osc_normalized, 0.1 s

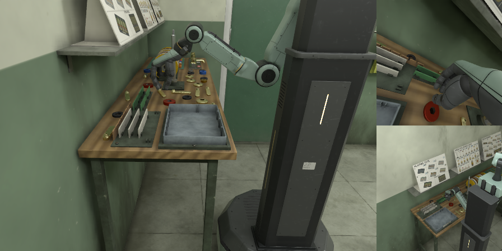R 80 582 90, 1 4 -100, 26 96 5, 14, tips 20 39 149, 31 72 150, 8 73 149, -13 48 80. Base. Camera -996 458 407, 90 1 -43, 2 -100 2

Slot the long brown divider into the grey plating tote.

[-0.106, 0.133, -0.033, 0.011, -0.011, 0.081, 0.76, 0.000, 0.000, 0.000, 0.000, 0.000, 0.000, 0.000, 0.000, 0.000, 0.000, 0.000, 0.000, 0.000, 0.000, 0.000]
